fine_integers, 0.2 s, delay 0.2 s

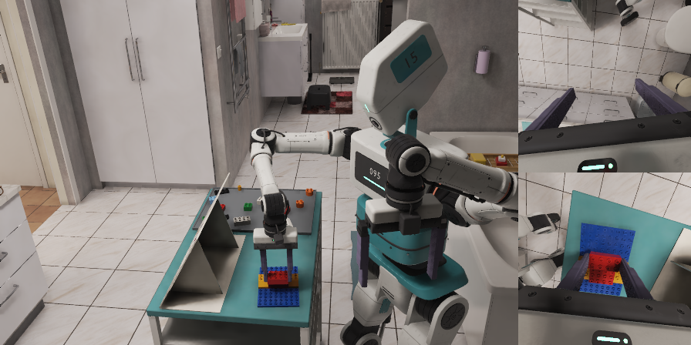R 440 -79 63, 0 0 -100, 88 -48 0, 62. L 420 421 399, 0 0 -100, -94 34 0, 128. Base. Camera 971 1015 1016, -37 -82 -44, -90 43 -6
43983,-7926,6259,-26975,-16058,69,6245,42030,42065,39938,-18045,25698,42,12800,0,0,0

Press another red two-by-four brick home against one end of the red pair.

44264,-7465,5662,-26904,-16176,69,5246,42010,42053,39949,-18049,25701,33,12800,1,-1,-1
